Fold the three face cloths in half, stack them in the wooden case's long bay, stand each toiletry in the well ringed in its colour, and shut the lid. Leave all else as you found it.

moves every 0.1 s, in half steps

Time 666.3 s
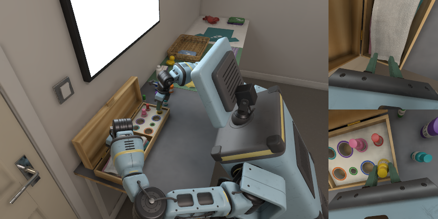C540 R488709502480598507535500594028e569659529 L444700400477597508591524465031e485660325

R502502500
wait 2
R500502500
R500504498
R500504498
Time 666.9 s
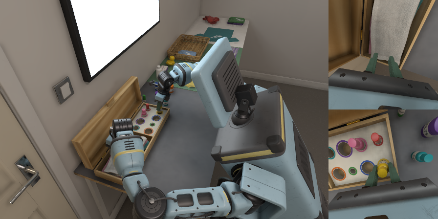C540 R488710502480598507535500594028e569659530 L444700400477597508591524465031e485660325

R500504500
R500506500
R500506500
R500506500
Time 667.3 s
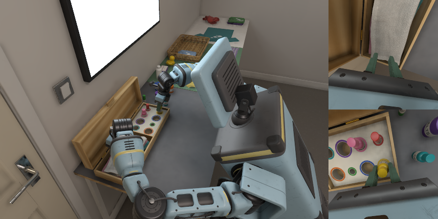C540 R488711502480598507535500594028e569659530 L444700400477597508591524465031e485660325

R500506500
R500508500
R500506500
R500504500
